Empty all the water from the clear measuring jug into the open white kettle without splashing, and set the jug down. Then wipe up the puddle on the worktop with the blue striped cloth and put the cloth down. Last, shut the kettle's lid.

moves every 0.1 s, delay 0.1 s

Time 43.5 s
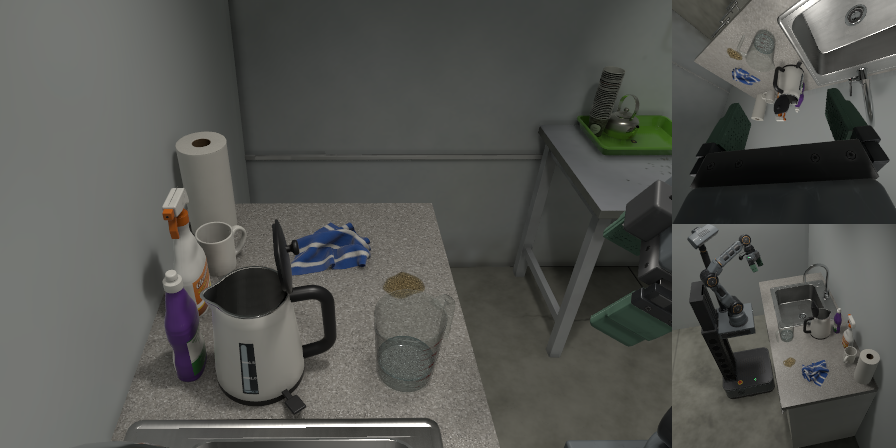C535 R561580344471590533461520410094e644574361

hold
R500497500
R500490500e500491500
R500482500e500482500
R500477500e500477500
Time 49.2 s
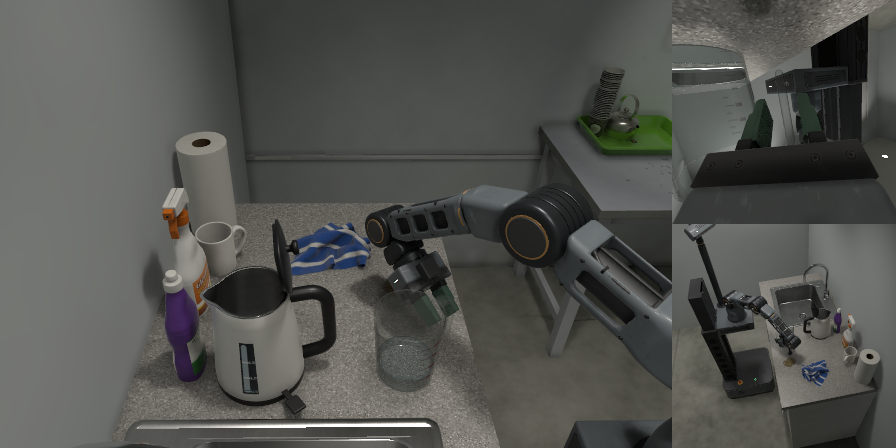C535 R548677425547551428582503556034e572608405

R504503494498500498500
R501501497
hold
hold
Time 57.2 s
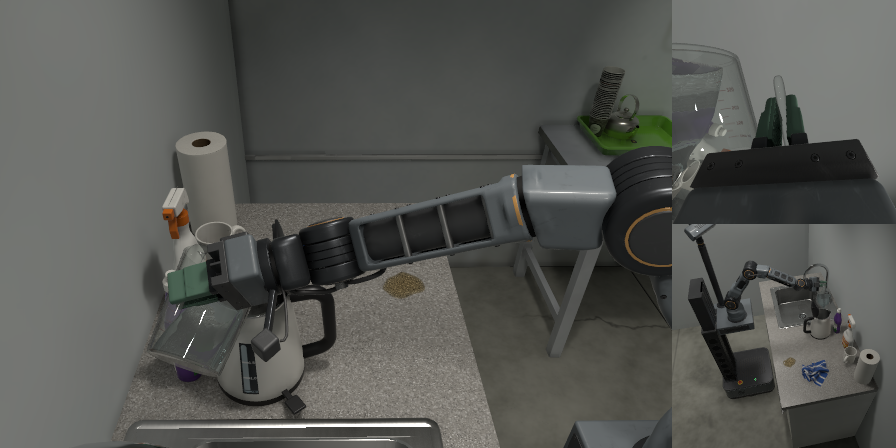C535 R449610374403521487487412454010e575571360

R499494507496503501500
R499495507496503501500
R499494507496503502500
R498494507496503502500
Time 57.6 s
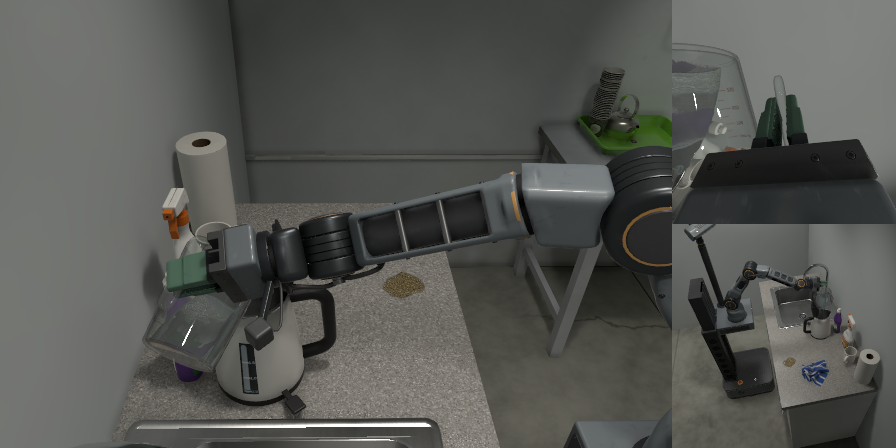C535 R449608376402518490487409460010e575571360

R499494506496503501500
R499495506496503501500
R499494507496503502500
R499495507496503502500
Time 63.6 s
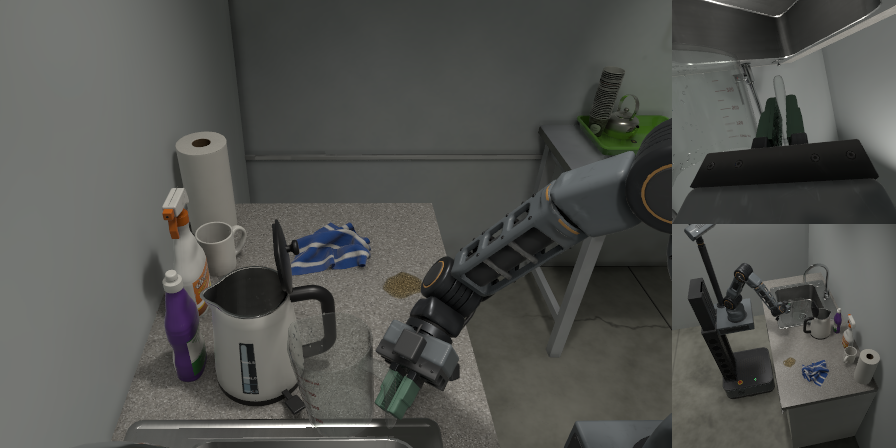C535 R519658366451548427580491440009e586567370

R541512551505485508500
R540512553503486505500
R539514552502486503500
R537518548501486502500
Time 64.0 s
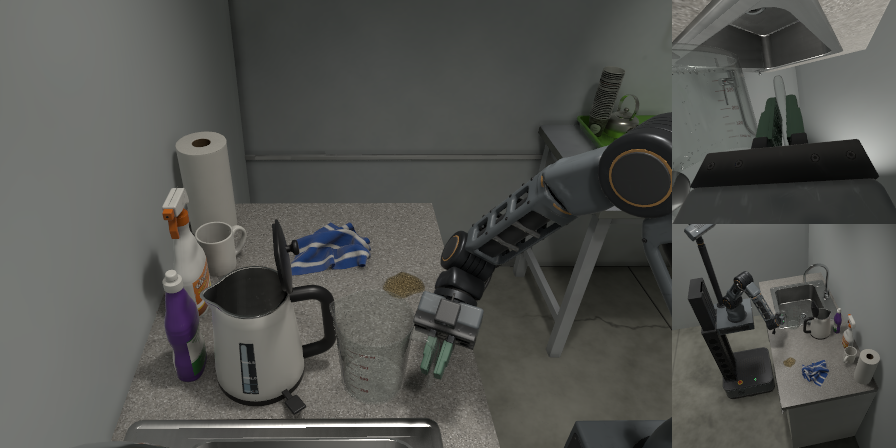C535 R536664387464548420591502460009e588572384

R535521542500486501500
R529524532500488500500
R521524522500490501500
R511519512500494501500
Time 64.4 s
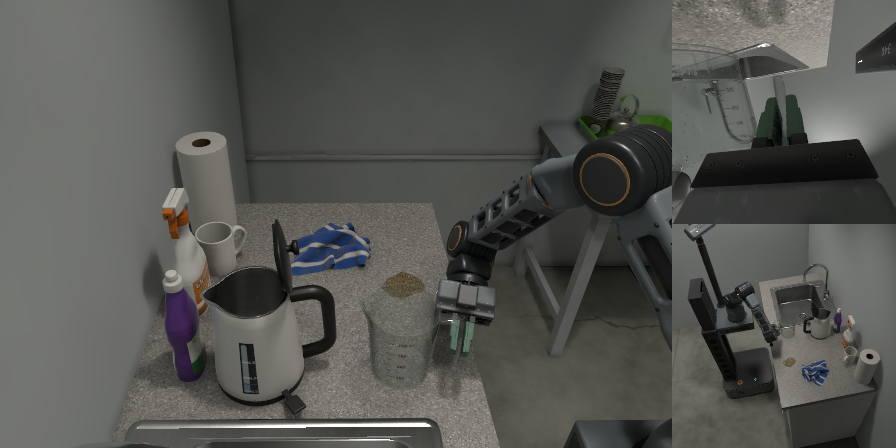C535 R550673403480548415598503478009e588582398

R504514506
R501508502
R500504501
R500502500500500500500
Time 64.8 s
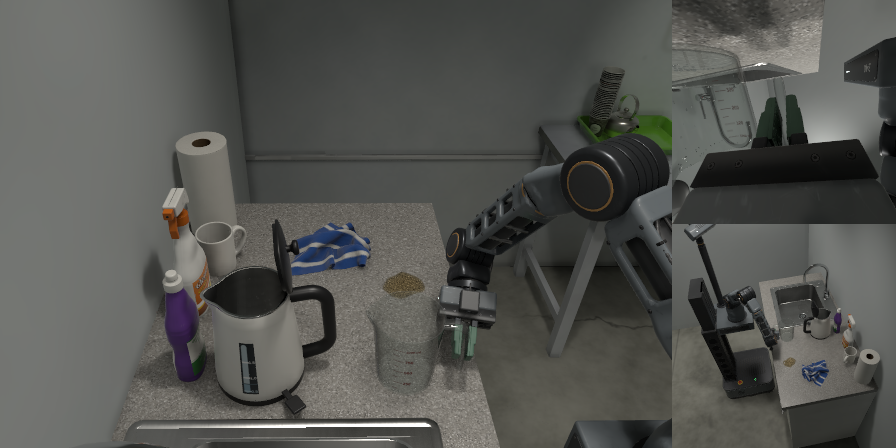C535 R552678405482548414598504482009e587587402

hold
R500501500500500499500
hold
R500501500500500499524
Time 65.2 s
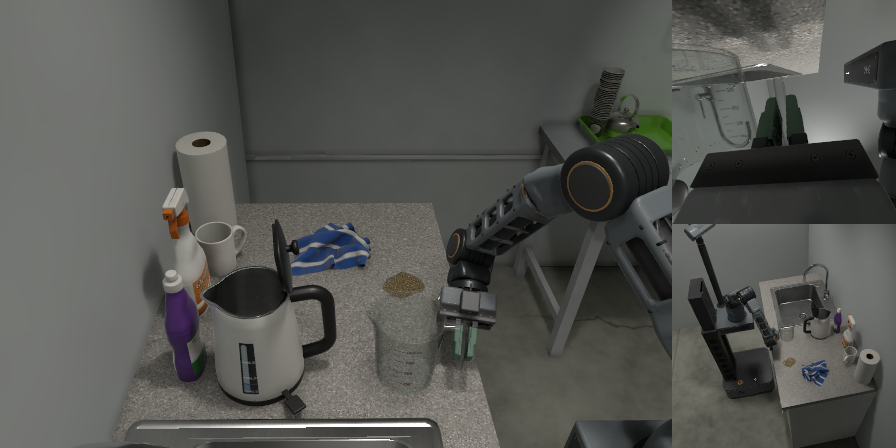C535 R552678405482548414598504482009e587587402

hold
hold
hold
hold
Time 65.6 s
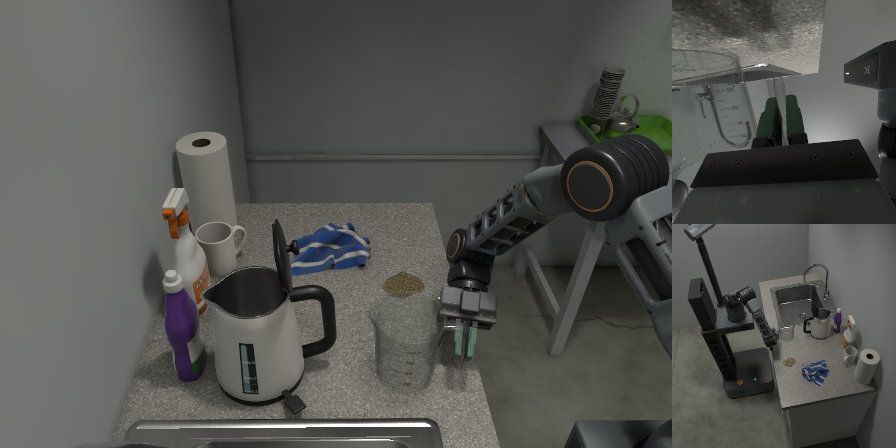C535 R552678405482548414598504482012e587587403

hold
hold
hold
hold
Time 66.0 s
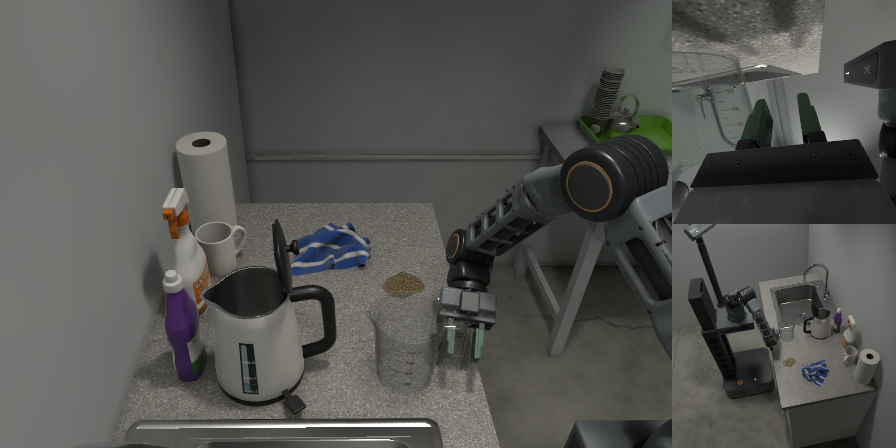C535 R552679405482548414598504482033e587587403

hold
R500497503
R501494508
R503491514
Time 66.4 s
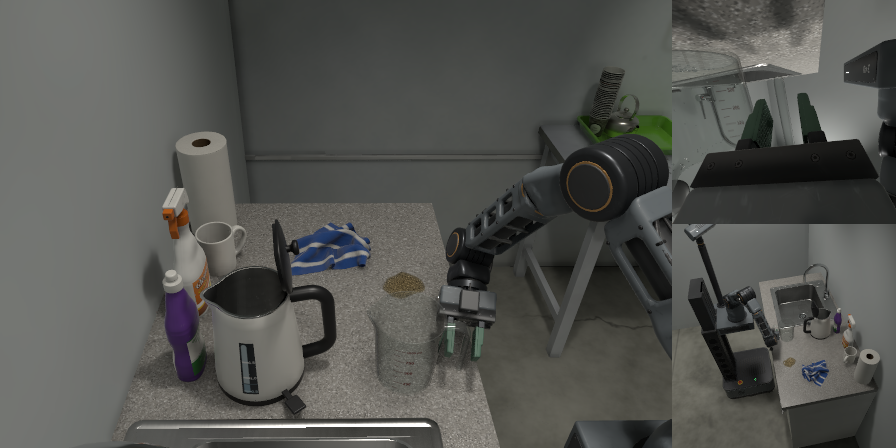C535 R552678406483548414598504482033e587587403

R505489519501499500500
R507488525505495501500
R508490528510491502500
R510497529516484504500
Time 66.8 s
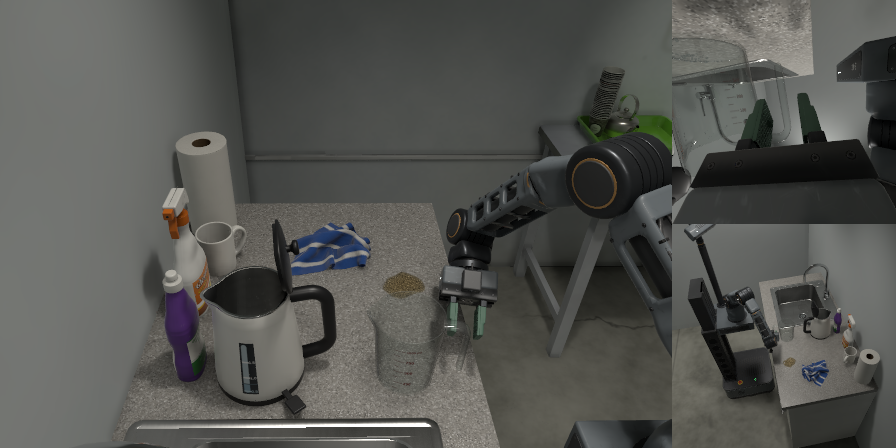C535 R555673415486553416599505487033e590587404

R510502530521477504500
R508506532525472504500
R504509534528469504500
R497510538529468504500
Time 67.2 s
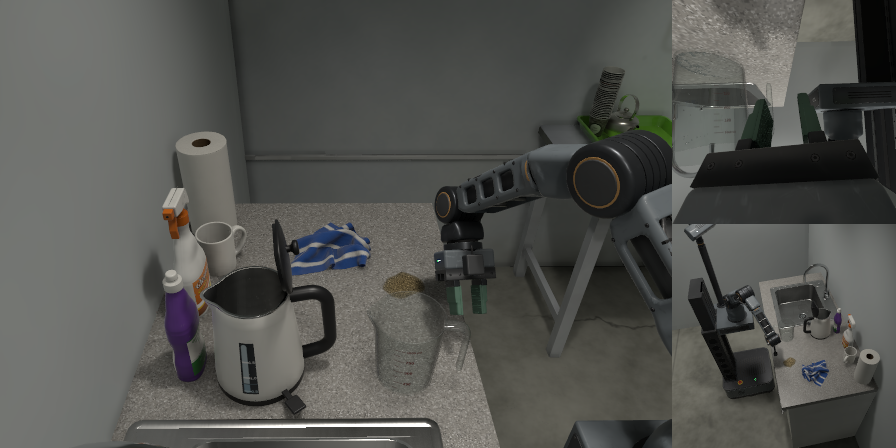C535 R558674428508576436597510523033e589585402

R489510542529471504500
R478509547529479506500
R469508549528488508500
R460505549524497511500
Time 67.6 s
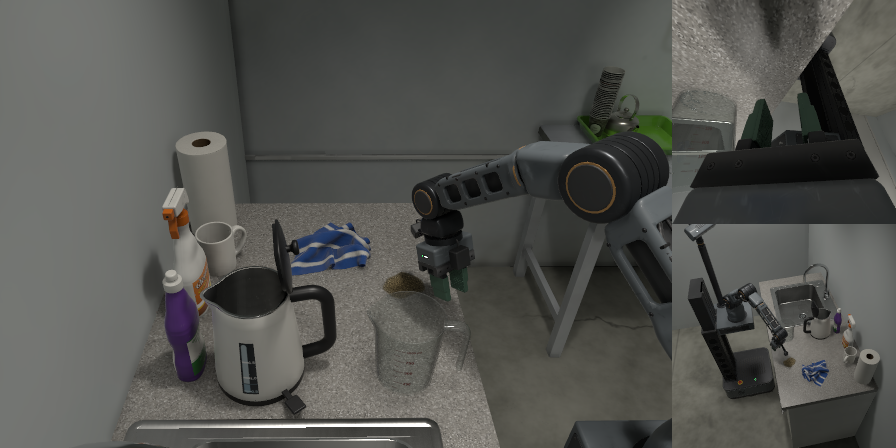C535 R552678447518596478582498558033e585585399

R452502547520503514500
R447499544518504517500
R443497541518502518500
R441495539519498519500
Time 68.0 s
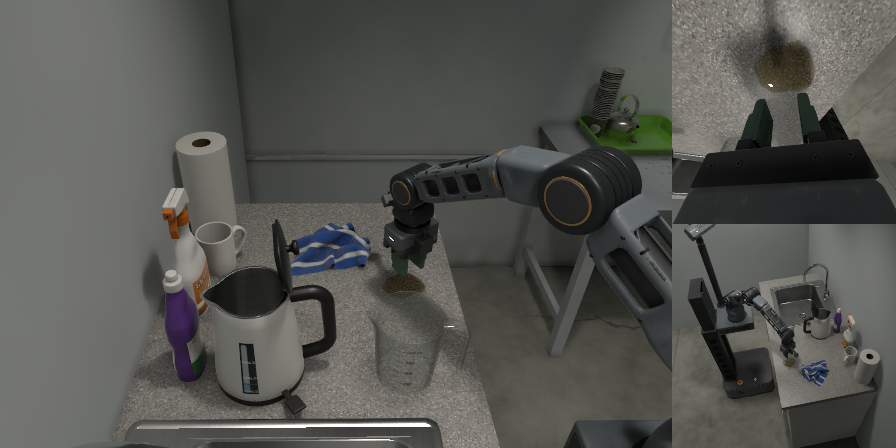C535 R532678466498600506584498555033e580591401

R441493538521495519500
R447492534522493517500
R454493527521493515500
R466495520516494511500
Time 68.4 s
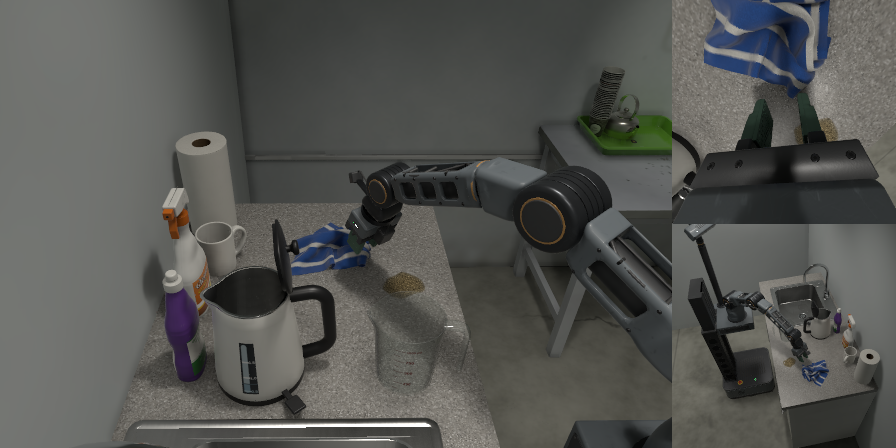C535 R510675481473590533579501561033e574600403

R477496513511496508500
R488498506506498505500
hold
hold
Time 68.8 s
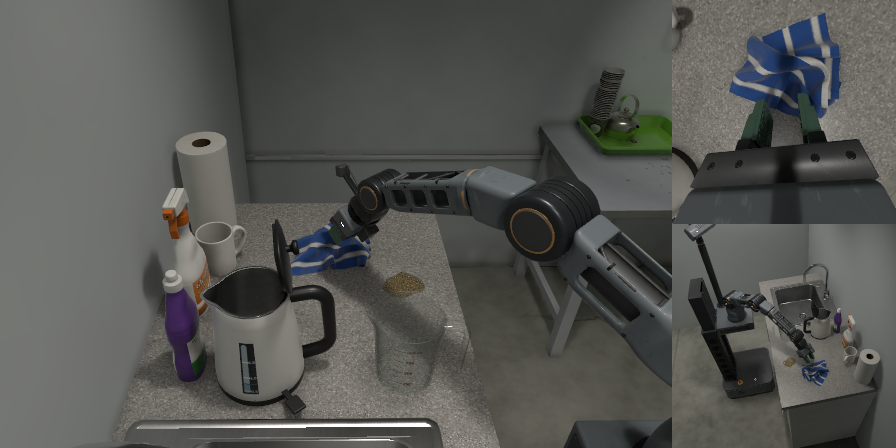C535 R501674486463582543576500565033e572604403

hold
R498503502500500500522
R495507505
R492513510
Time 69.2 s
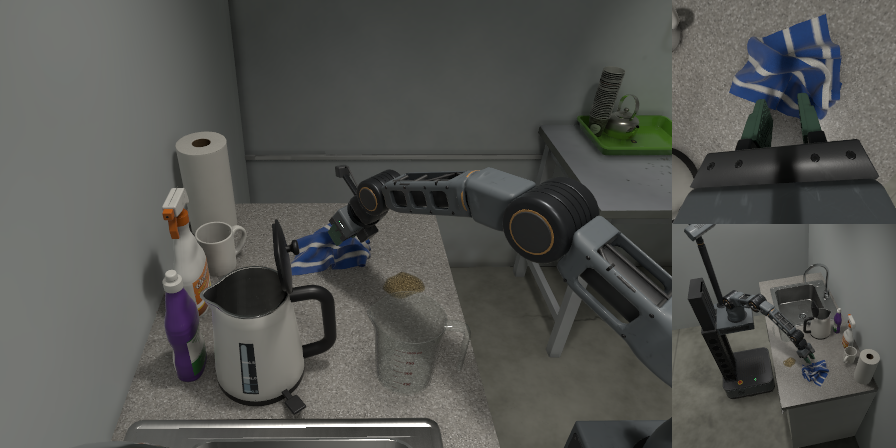C535 R501675486463582544576500565033e572605404

R490517512
R491520511
R493520508
R496519504
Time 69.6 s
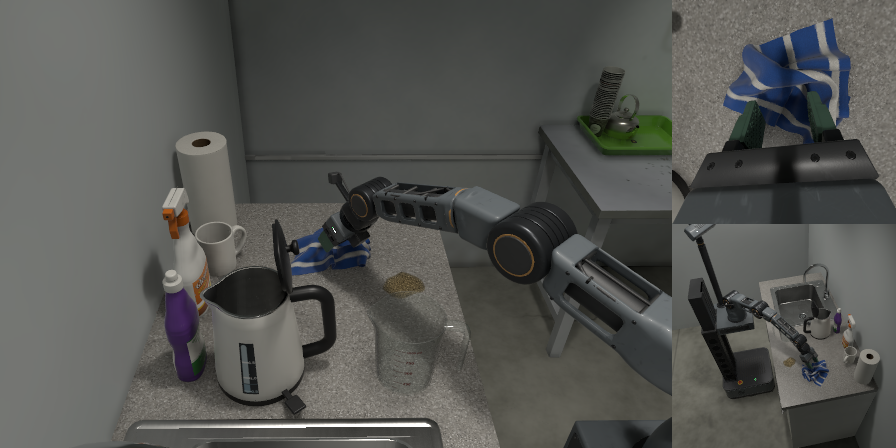C535 R497682491463582543576500565056e569617407

R498518501
R500514500
R500508500
R500504500
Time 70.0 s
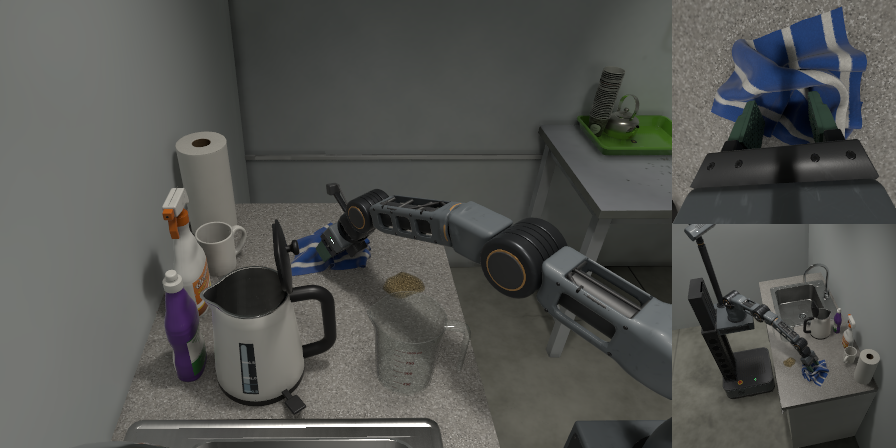C535 R497689492463582544576500565055e568625408

hold
R500500500
hold
hold
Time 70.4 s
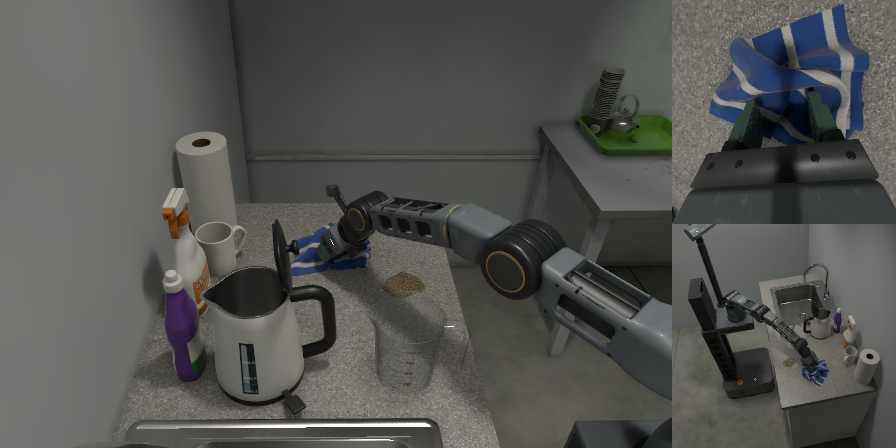C535 R496690492463582544576500565055e568626408

hold
R500501500
R500504500
R500506500
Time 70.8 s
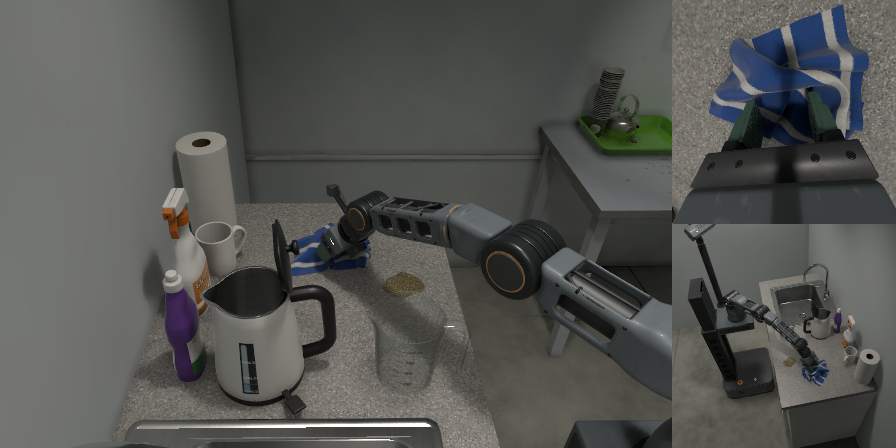C535 R497690492463582544576500565055e568626408

R500506500
R500506500
R500506500
R500500500
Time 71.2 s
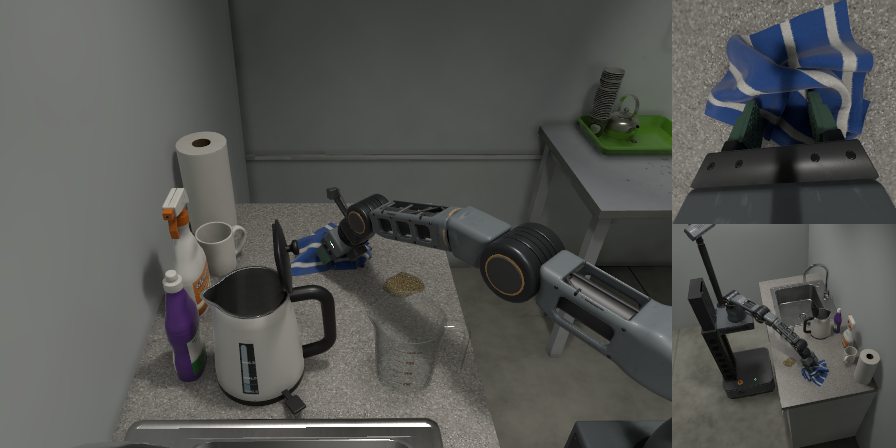C535 R497691492463582544576500565055e568627408

hold
hold
hold
hold
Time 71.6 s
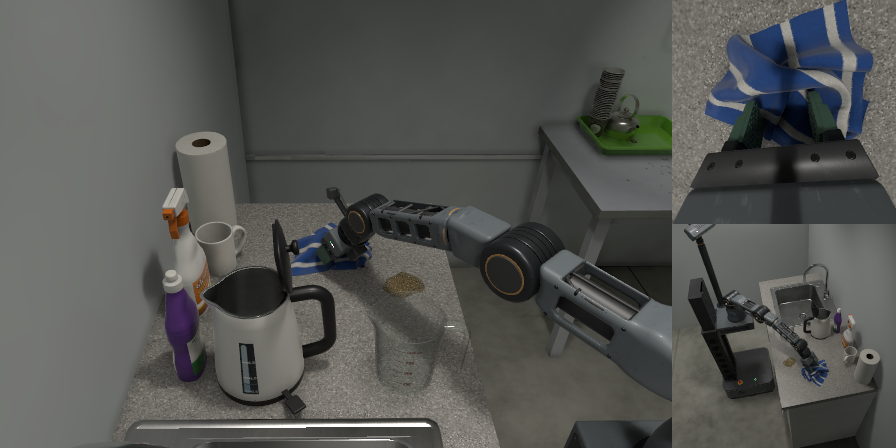C535 R497691492463582544576500565055e568627408

hold
R500500500500500500490
R500500500500500500490
R500500500500500500490
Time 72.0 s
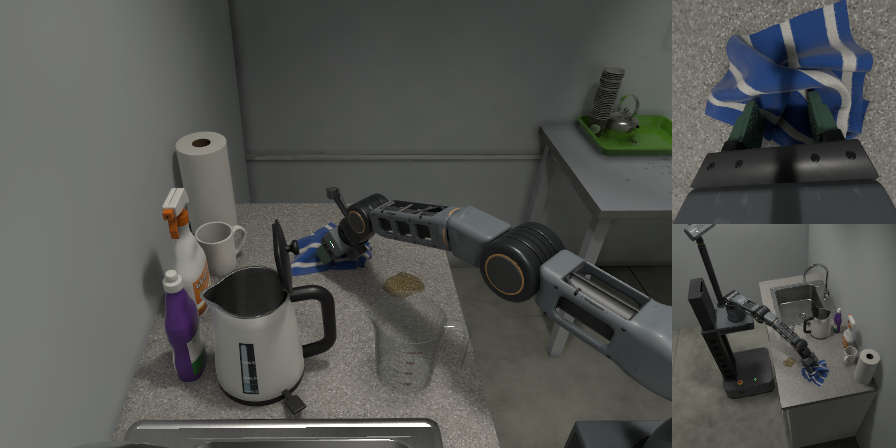C535 R497691492463582544576500565055e568627408

hold
hold
R500501500500500500490
R500501499500500500490
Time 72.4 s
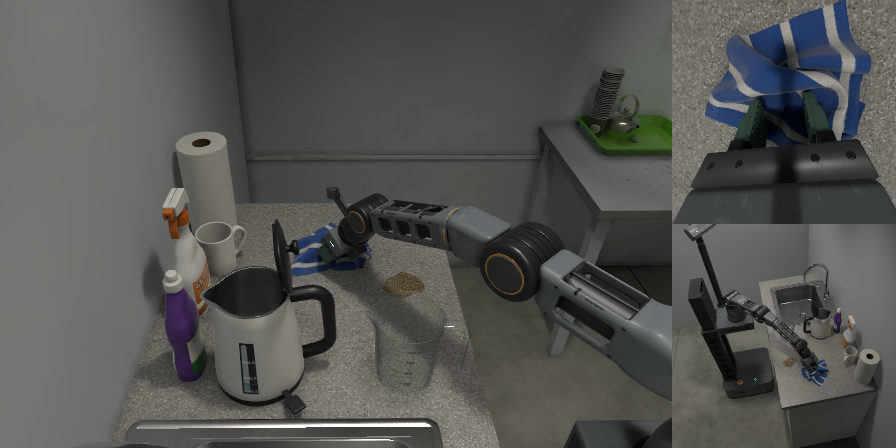C535 R497691492463582544576500565041e568627408

R499500499500500500490
R499500500500500500490
R500501500500500500490
R500500500500500500490
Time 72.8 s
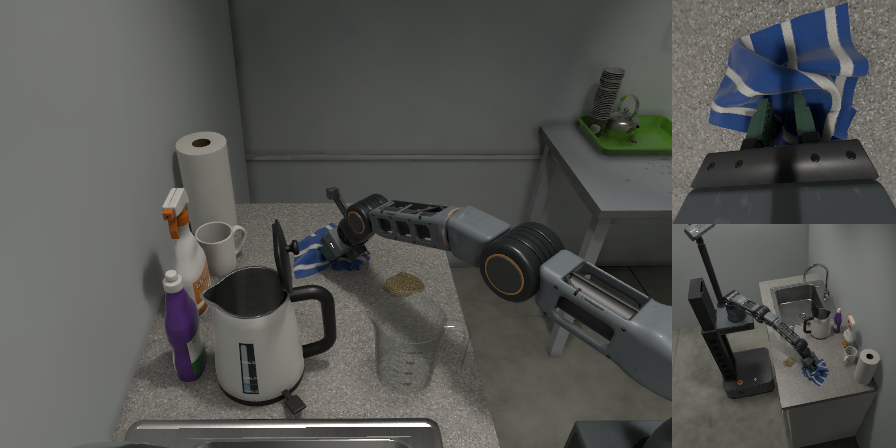C535 R497691492463582544576500565026e568627408

R500500500500500500491
R500501500500500500492
hold
R500500500500500500495
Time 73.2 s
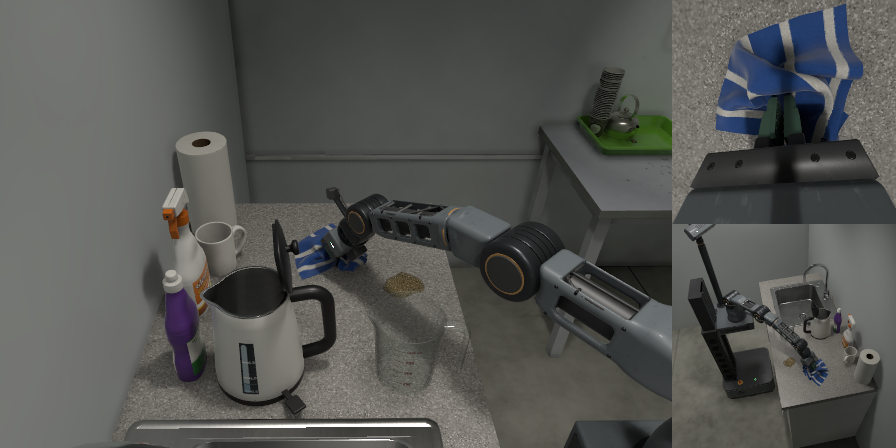C535 R497691492463582544576499565006e568627408

hold
hold
hold
R500499500
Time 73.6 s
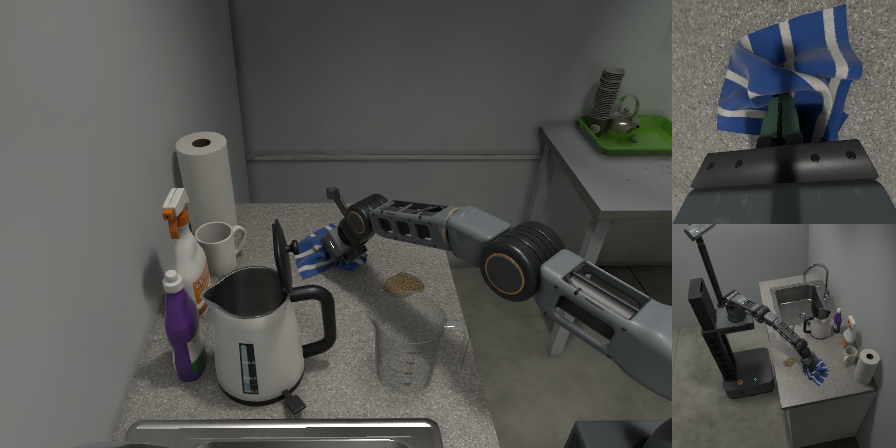C535 R497691492463582544576499565003e568627408

R502494499
R504487498
R507476496
R511468494499499500500
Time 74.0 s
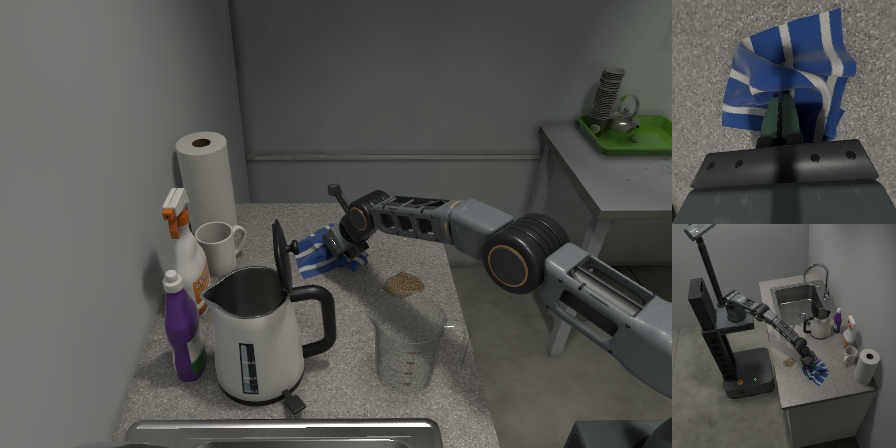C535 R498688491463582544576500565003e569623407

R516460492499497500500
R520459489499494499500
R526463485498491499500
R531470482497488499500
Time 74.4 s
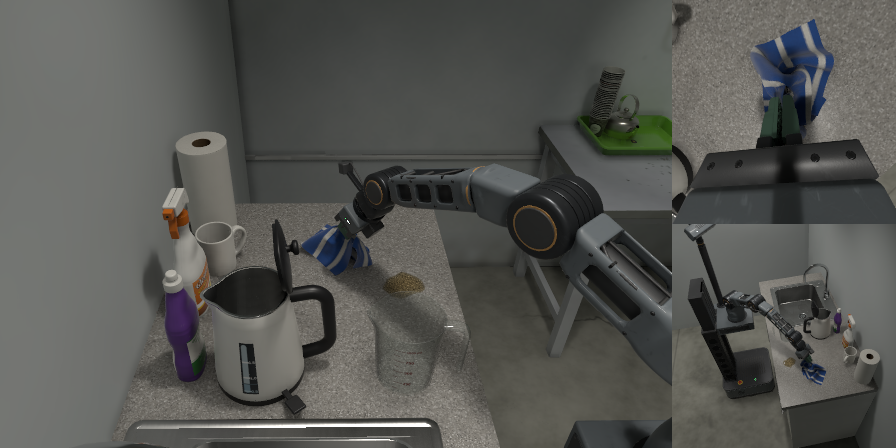C535 R505671487461582541572500570003e573604405

R536479479497486499500
R539486476498485499500
R540491474499486500500
R540494474499487501500
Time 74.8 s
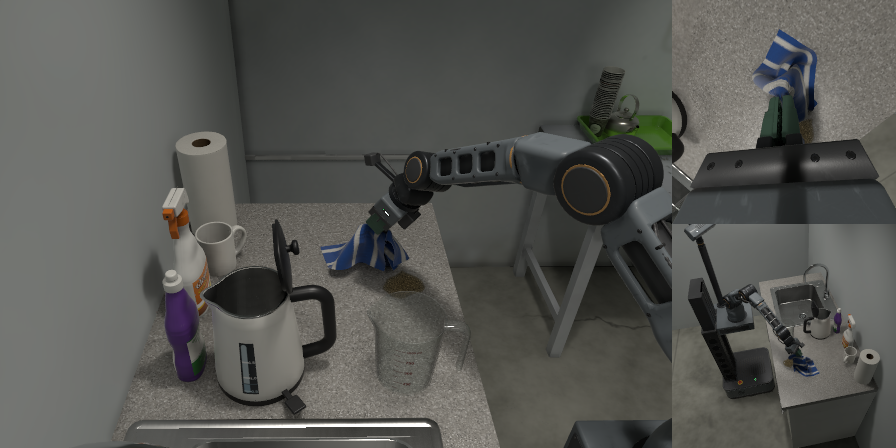C535 R520663478454584531557501582003e584586400

R538499476500488501500
R532505479501490501500
R522515485502493501500
R511525491501496501500
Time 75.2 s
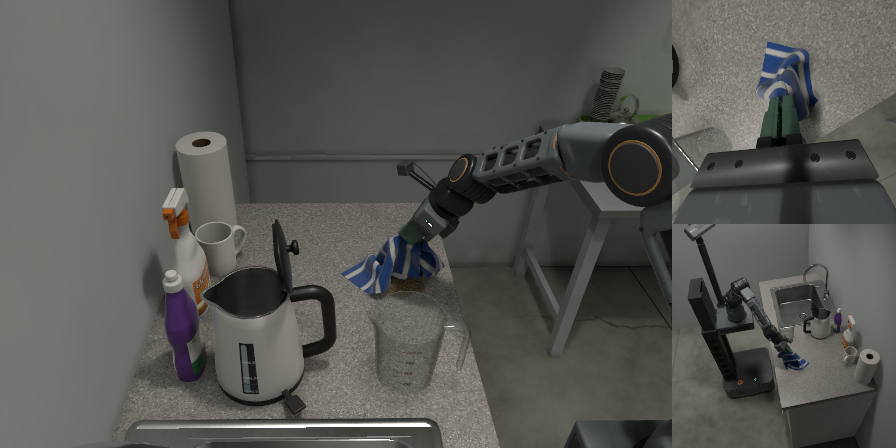C535 R535663468449582524544501590003e594576394

R500534498
R494538502500499500500
R491538504
R492534504
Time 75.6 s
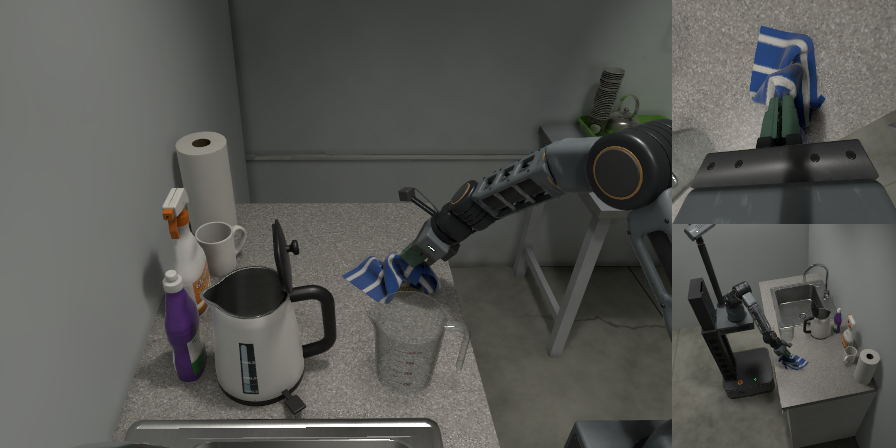C535 R536675467448582523542500591003e592580398

R494528503
R495522502
R496515501
R498509501
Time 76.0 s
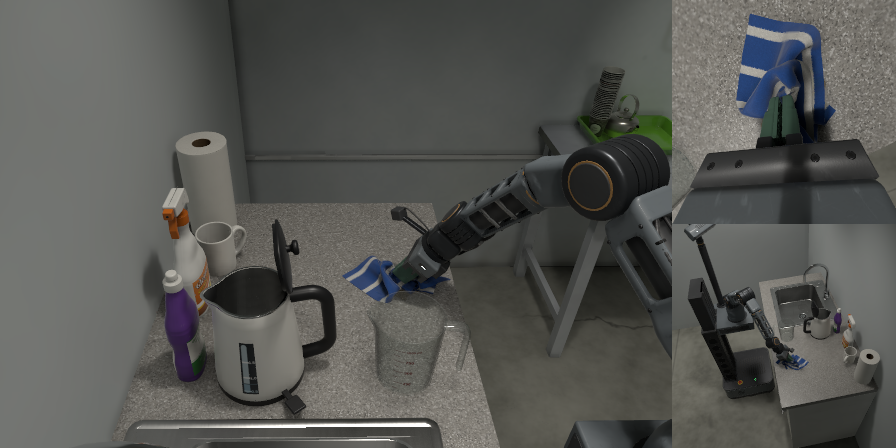C535 R533689469448582523541500591003e588588404

hold
hold
hold
R499501500
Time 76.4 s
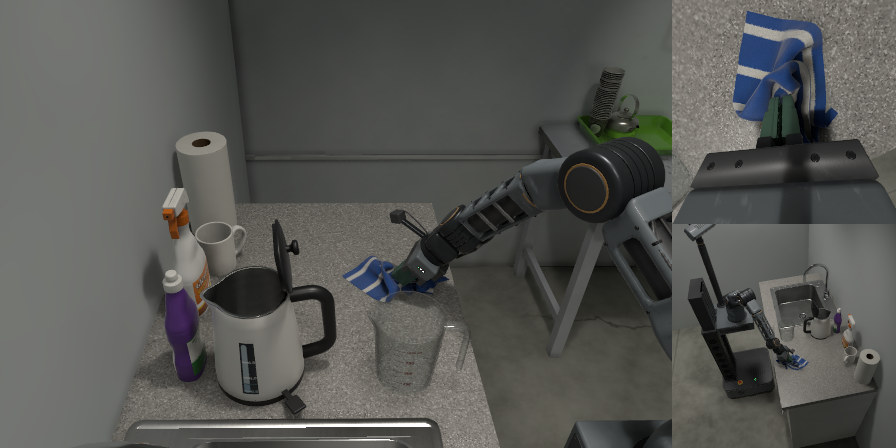C535 R532690469448582524542500591003e588589404

R496501502
R493501502
R493500497
R494500492
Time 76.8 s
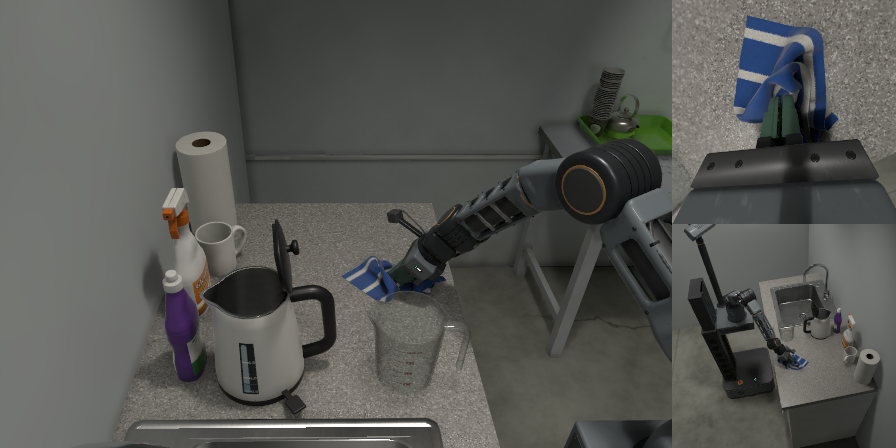C535 R531690470448582524542500591003e587590405

R499500490
R505501491
R510503495
R512504500
